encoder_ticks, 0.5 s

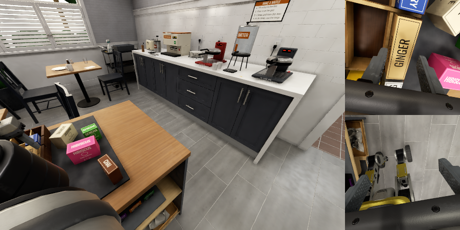R joints 119 55 -88 130 -61 98 -102, 291 -179 266, 0 0 -100, 0 -100 0, 110. L joints 101 142 -92 92 91 -89 25, 38 649 107, 20 -3 -98, 95 -25 20, 48. Torso joints 440. Base. Head 35 35. Camera 111 51 470, 66 47 -58, 58 -81 0
3398,2670,1045,3531,1357,3162,889,110,3201,3665,999,3089,3084,1031,2333,48,440,0,0,2048,2451,2452

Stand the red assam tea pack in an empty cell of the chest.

3398,2670,1045,3532,1356,3161,889,110,3176,3694,1028,3197,3058,1030,2236,63,441,0,0,2048,2451,2452
